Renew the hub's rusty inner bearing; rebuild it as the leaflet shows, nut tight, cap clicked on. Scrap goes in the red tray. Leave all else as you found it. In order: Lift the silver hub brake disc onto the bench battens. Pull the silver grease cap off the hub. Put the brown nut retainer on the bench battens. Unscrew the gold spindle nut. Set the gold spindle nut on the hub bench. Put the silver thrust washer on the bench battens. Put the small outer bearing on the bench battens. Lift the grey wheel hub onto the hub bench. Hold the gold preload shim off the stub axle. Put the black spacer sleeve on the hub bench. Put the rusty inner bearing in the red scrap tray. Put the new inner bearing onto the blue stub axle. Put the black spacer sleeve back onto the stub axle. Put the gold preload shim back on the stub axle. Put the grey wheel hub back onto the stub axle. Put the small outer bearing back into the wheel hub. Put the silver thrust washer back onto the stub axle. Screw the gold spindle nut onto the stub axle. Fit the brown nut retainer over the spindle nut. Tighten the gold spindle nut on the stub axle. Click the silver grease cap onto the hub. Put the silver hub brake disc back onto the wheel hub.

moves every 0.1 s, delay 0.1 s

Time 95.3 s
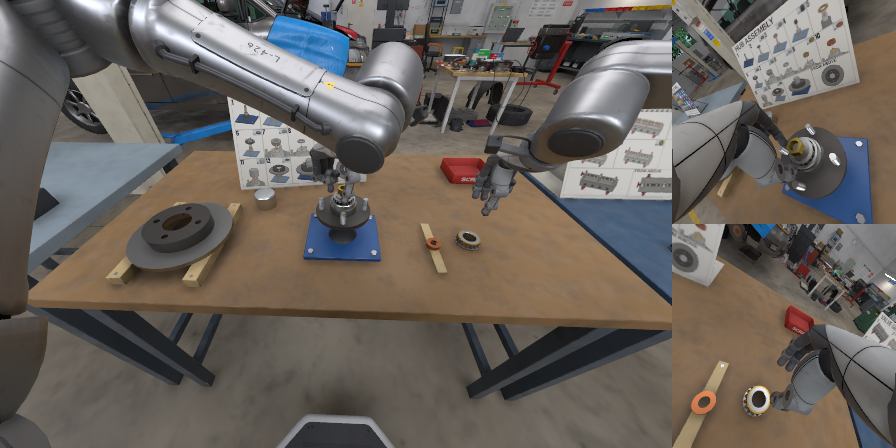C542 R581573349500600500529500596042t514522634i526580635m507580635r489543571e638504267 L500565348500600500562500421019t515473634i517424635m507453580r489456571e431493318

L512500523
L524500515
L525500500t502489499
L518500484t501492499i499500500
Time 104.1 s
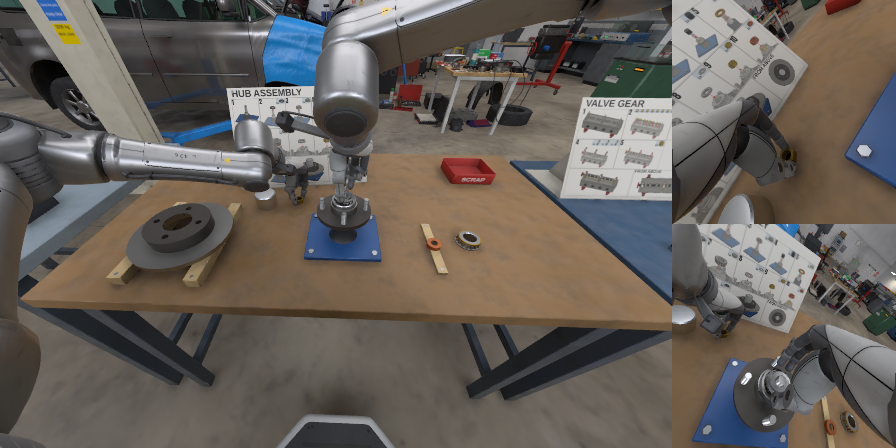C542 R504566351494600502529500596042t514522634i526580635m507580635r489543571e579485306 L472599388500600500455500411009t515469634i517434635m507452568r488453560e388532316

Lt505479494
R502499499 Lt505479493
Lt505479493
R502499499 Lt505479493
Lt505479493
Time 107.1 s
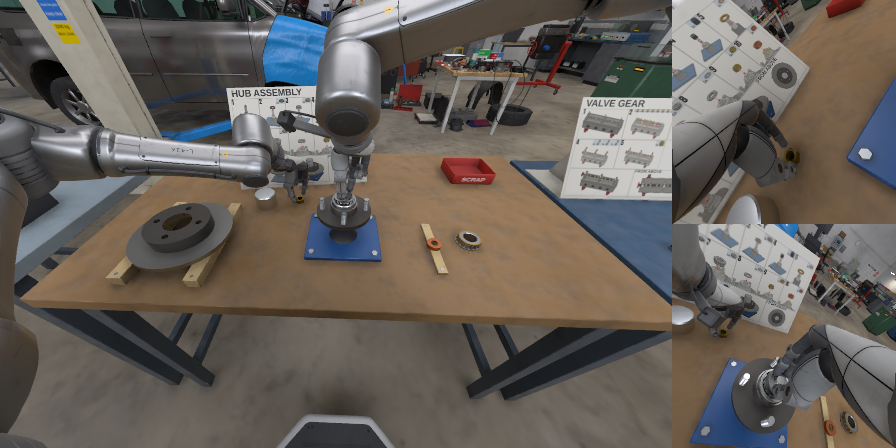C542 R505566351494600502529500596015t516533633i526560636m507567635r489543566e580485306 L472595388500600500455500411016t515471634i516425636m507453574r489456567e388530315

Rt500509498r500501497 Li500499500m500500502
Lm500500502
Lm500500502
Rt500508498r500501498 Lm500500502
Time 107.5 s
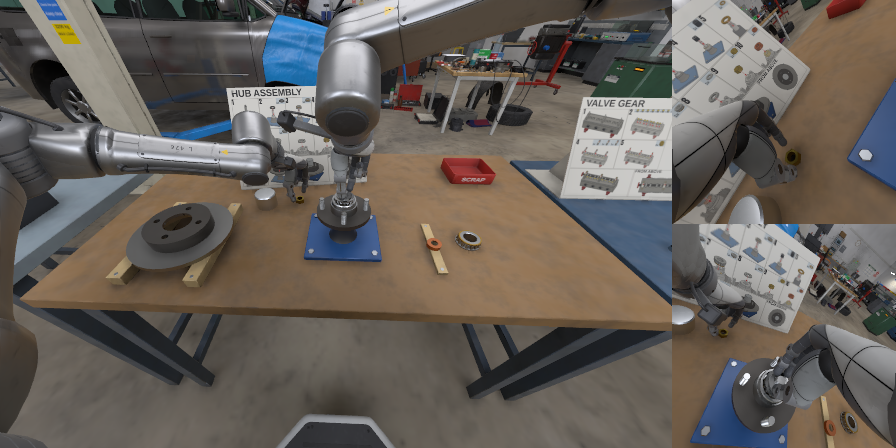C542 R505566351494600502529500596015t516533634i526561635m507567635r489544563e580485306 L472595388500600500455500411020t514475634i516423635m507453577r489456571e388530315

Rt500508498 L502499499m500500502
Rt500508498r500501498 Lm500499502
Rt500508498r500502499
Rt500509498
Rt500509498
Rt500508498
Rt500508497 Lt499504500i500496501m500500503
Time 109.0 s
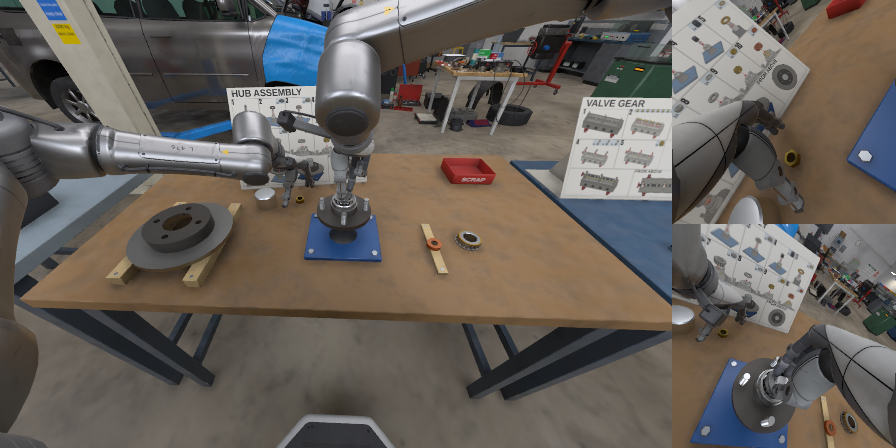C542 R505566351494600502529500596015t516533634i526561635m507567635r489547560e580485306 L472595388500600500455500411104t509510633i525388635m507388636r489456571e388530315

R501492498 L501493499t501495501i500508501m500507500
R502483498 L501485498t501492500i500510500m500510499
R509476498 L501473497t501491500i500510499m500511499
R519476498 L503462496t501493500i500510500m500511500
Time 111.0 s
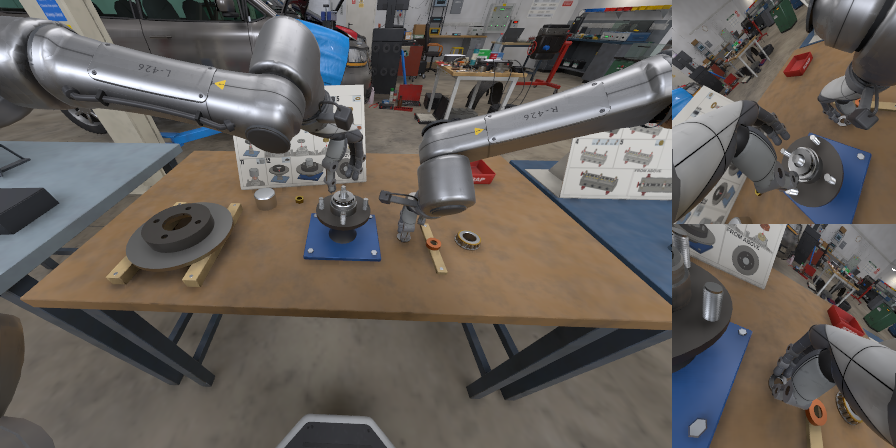C542 R543598351494600502529500596015t516533634i525560635m507567635r489547560e611504303 L504562351499600501441500420051t513483634i526415636m507415635r489456571e400506314

L500520499
hold
hold
L500499499
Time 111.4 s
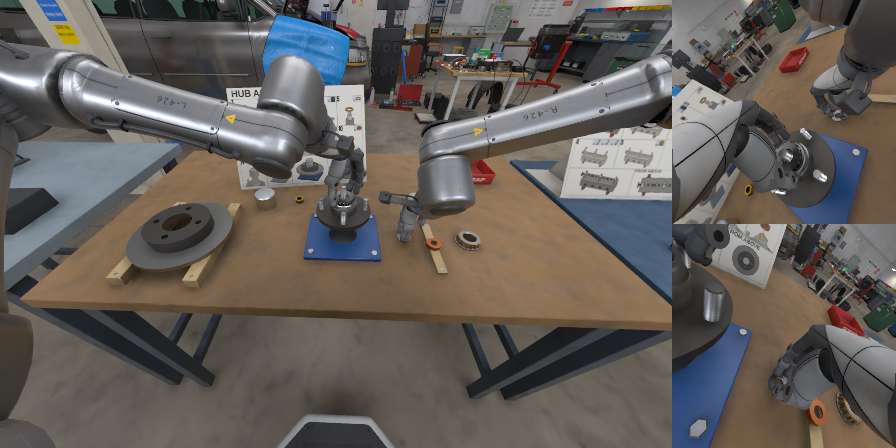C542 R543598350494600502529500596015t516533634i525560635m507567635r489547560e611504303 L505569351500600500440500420051t513483634i526415636m507415635r489456571e401510317

hold
hold
L499500499
L498500500
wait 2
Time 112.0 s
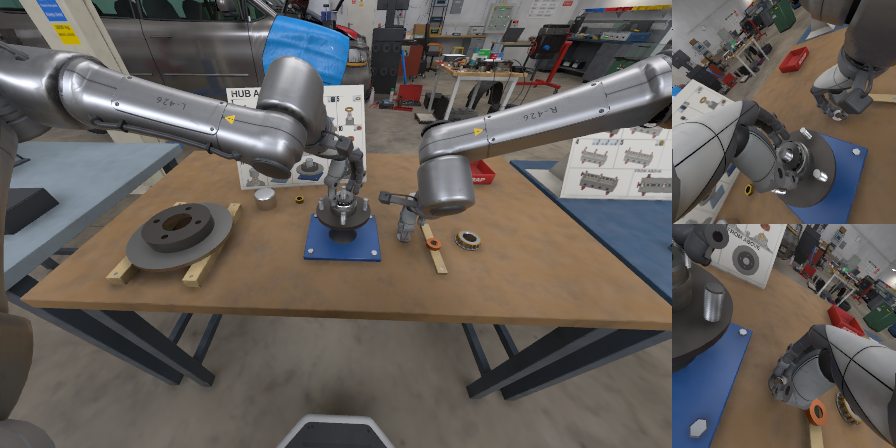C542 R543598350494600502529500596015t516533634i525560635m507567635r489547560e611504303 L504570351500600500440500420051t513483634i526415636m507415635r489456571e401511317

hold
Rt500507498i499496499m499498499r500499501 Lt501497500i500504500m500503500
Rt499500499i500505500m500504500r500498504 Lt501495500i500505500m500505500
Rt498492500i501515500m500510500r500499506 Li500505500
Rt498489500i501518500m500512500r500497508 Lt500501500i500505500m500505500
Rt498488501i500515500m500509501r500498507 L500499499t500501500i500505500m500505500
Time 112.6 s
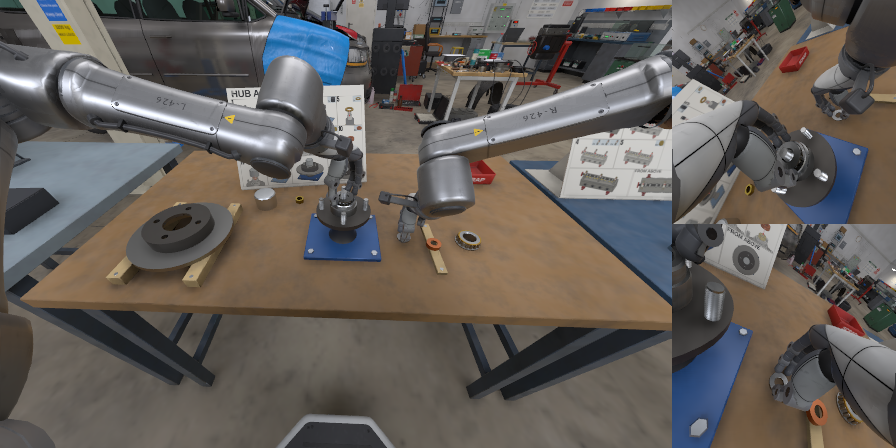C542 R543598350494600501529500596026t515530633i526569635m507573635r489545565e611504303 L504570351500600500440500420044t514480634i526420636m507420635r489456571e401511317

Rr500499505 Li500501500m500505500
Rt500498500 Lt500495499i500502499m500502499
Rm500501500 Lt501491499i500503499m500503499r500500498
Rt500501500 Lt501490499i499504499r500500497
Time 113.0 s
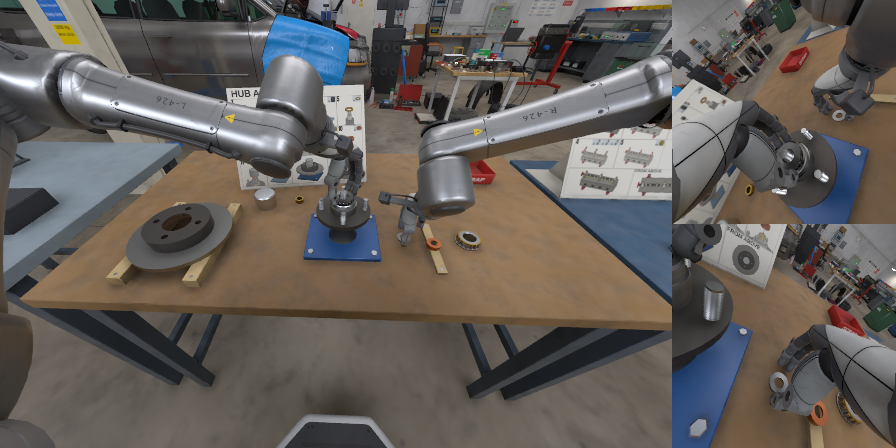C542 R543598350494600501529500596042t514521634i526580635m507579636r489544571e611504303 L504569351500600500440500420041t514480634i526423635m507421636r489456571e401510316

Lt501490499i499505500m500505499r500500497
Lt501489498i499505499m500507498r500500497
Lt501488498i500506499m500508498r500500497
Lt501487498i500507499m500509498r500500497
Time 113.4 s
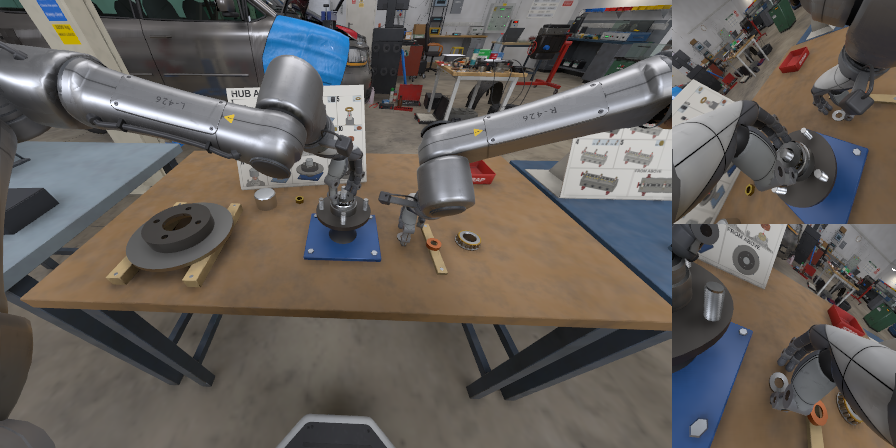C542 R543598350494600501529500596042t514522634i526580635m507580635r489544571e611504303 L504569351500600500440500420039t514478634i525424635m507421636r489456568e401511317

Lt501485497m500510497r500500497
Lt501484497i499508499r500499497
R499499499 Lt501482496i499509498m499511496
Lt501481496r500499498
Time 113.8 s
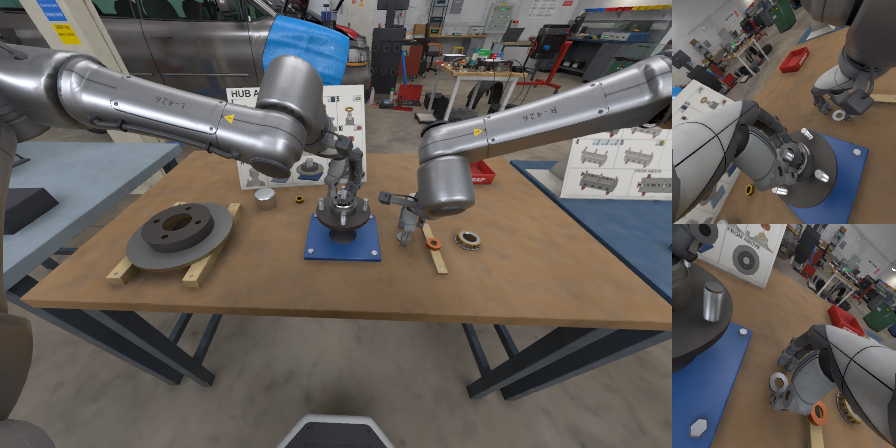C542 R543598350494600501529500596042t514522634i526580635m507580635r489544571e611504303 L504569351500600500440500420038t514478634i526425635m507422636r489456564e400511316

Lt501480496i499510498m499512496r500499498
Lt501479496
Lt501479495r500499498
R500498499t500498500i500502500m500502500 L500499499t501479495
R500496499t499495500i500505500m500506500 L500492499t501479495
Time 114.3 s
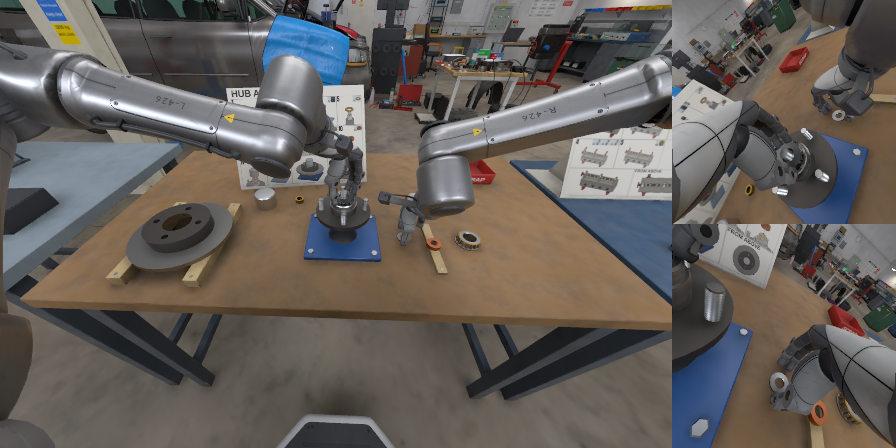C542 R543598350494600501529500596042t514522634i526580635m507580635r489544571e610504303 L504569351500600500440500420037t514477634i526425635m507422636r489454561e401510316

R500490499t499491500i500508500m500509500 L500485498t501479495
R499475499t498489500i500510500m500510500 L500479498t501479495i498511497m500507498
R497460499500501500500i500508500m500507500 L499477499t501479495
R492449499500503500500m500504500e495477486 L490475504t500486497i498508498m500503499
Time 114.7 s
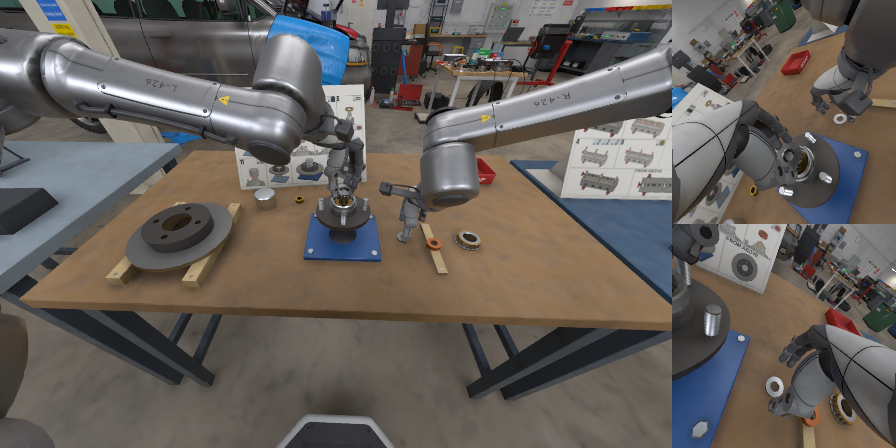C542 R543591350494600502529500596062t512512634i526590635m507590635r489544571e611501301 L504563351500600500440500420035t514477634i526425636m506426635r489454560e400508315

R486445500500505499500e488474489 L478475509t500486497
R477447500500508499500e477474497 L461487516t501484497i499509498m500505499
R468451500499511499500e466475505 L448502521t501482496i499511497m500506498
R459459500499515498500e451476512 L445516523t501480495i499512497m500507498
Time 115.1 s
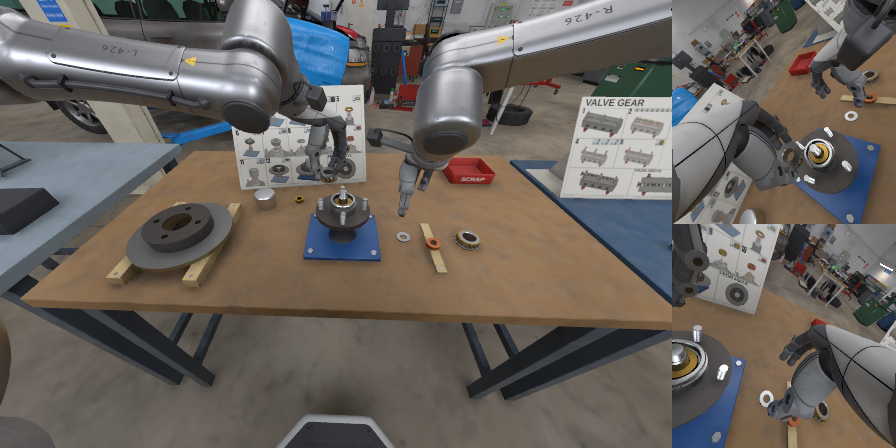C542 R536570351495600502538500593067t512509634i526593635m507592635r489544571e607491296 L493557356500600500440500420036t514477634i526424636m506425635r489454560e394505310

R452468500498518498500e439480517 L448527521t501480495
R447478500498520498500e430485519 L457538518t501480495
R447488500499520497500 L466546514t501480495
R455505500499517498500 L477554509t501480495e486527499
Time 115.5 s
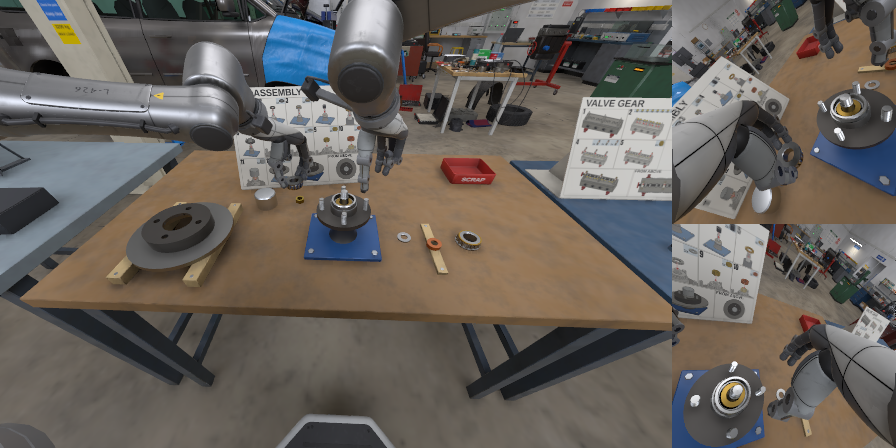C542 R516557351498600500561501579067t512509634i526593635m507592635r489544571e584482301 L473570365500600500440500420035t514476634i526425635m506425635r489454560e380514303

R467520500500513499500 L486555505t501480495
R484529500500507500500 L495547502t500480495
R496532499500502500500 L499537500t500480495
R501531498 L500525499t500480495i498512497
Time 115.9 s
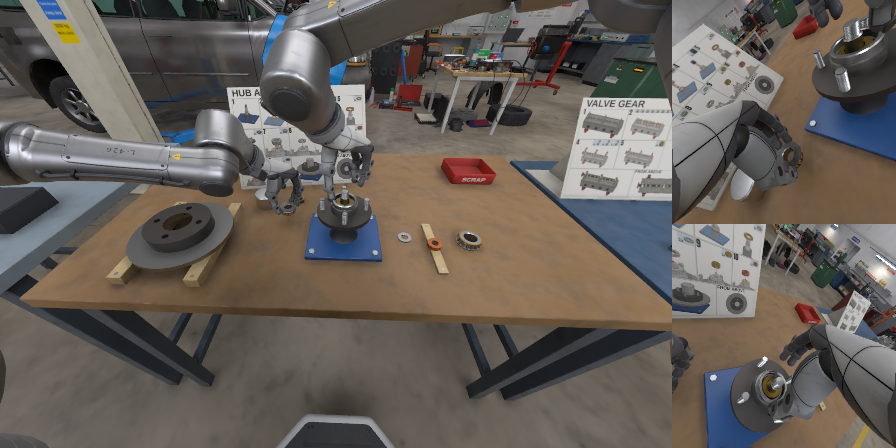C542 R505566351500600500573500569067t512509634i526593635m507592635r489544571e564484308 L468591367500600500440500420035t514476634i527425635m506425635r489454560e376525303

R501526498 L501516498t500480495
R501515499 L501507499t500480495
L501502499t500480495
Lt500480495
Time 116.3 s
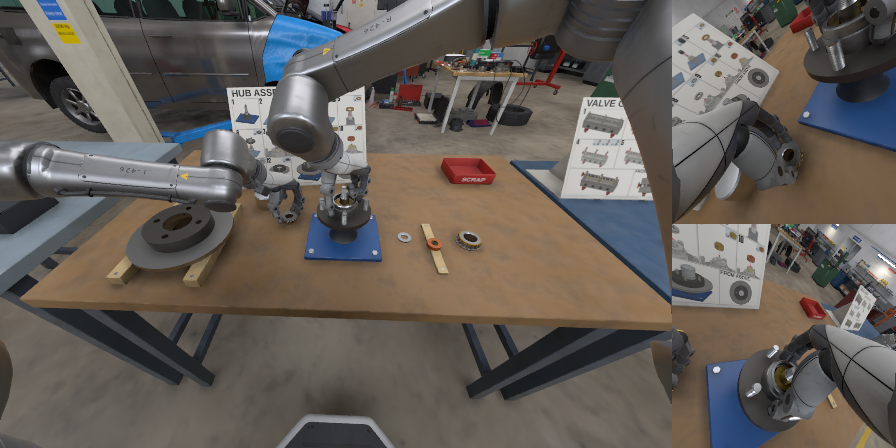C542 R505575351500600500573500569067t512509634i526593635m507592635r489544571e562489312 L468597367500600500440500420035t514476634i526425635m506426635r489454560e375530304

Lt500480495m501506499
Lt500480495
Lt500480495
Lt500480495
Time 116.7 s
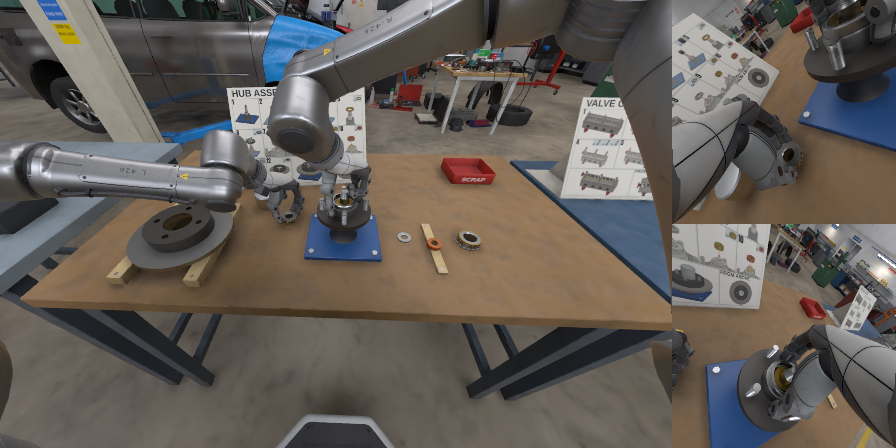C542 R505575351500600500572500569067t512509634i526593635m507592635r489544571e562489312 L467597367500600500440500420035t514476634i526425635m507425635r489454560e375531304

R502499499 Lt500480495
Lt500480495
Lt500480495
Lt500480495
Lt500480495
Rt501504500i500496500m500496500 Lt500490498i499506499m500503499
Rt501505500i500494500m500495500 Lt500501500i500501500m500501500
Rt501505500m500495500 Li500499500m500499500
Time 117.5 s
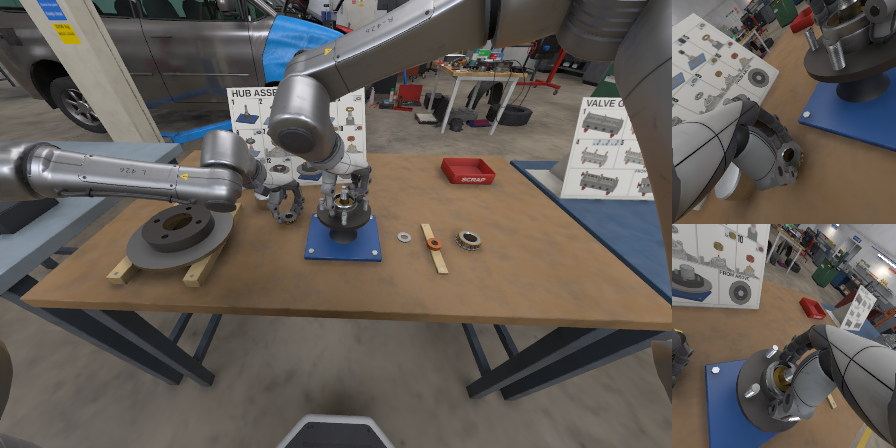C542 R505575351500600500572500569064t512511634i526591635m507591635r489544571e562489312 L467597367500600500440500420036t514477634i526424636m507425635r489454560e375531304

Rt500499500i500495500m500495500
Rt500499500i500495500m500495500 Lt500499500i500499500m500499500
Ri500495500m500495500 Lt500501500i500499500m500499500
Ri500500501m500499500 Lt499504500i500494500m500494500r500500501
Rt502524497i499490499m500490497r500500498 Lt499507500i499492500m500492500r500502505
